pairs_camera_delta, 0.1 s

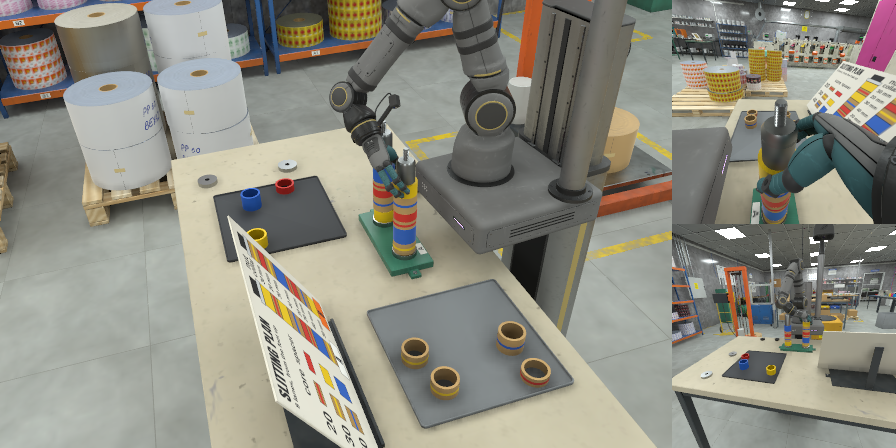R 142 -86 1224, 67 66 33, -18 59 -79, 56, tips 13 4 105, 18 72 106, 3 73 106. Base. Camera 1646, -5 -81 -59

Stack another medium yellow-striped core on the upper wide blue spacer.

position x=+0 y=+0 z=+0 grip=+9 thumb thumb_x=+0 thumb_y=-4 thumb_z=+0 index index_x=+0 index_y=+5 index_z=+0 middle middle_x=+0 middle_y=+5 middle_z=+0 | base forward=+0 left=+0 turn_left=+0.0
